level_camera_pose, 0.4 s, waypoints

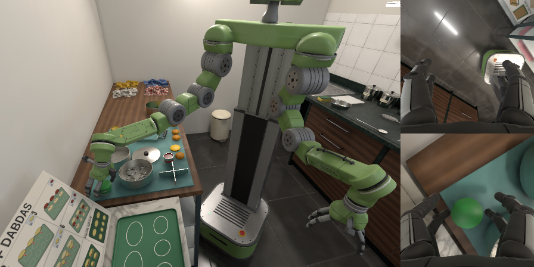R -411 664 591, -29 95 8, 26 0 96, 102, tips 18 -59 147, 18 59 146, -18 44 147, -18 -44 147. L 470 625 367, 0 100 0, -82 0 57, 126, tips 18 74 147, 18 -74 147, -18 -74 147, -18 74 147. Base. Camera 708, 2 54 84, 100 -3 0
R397666398471595508526500596102t500500500i500500500m500500500r500500500 L618656342500600500418500557126t500500500i500500500m500500500r500500500 B500500500

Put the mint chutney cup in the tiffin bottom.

R396667398466593509526500596102t500499500m500501500 L617656342
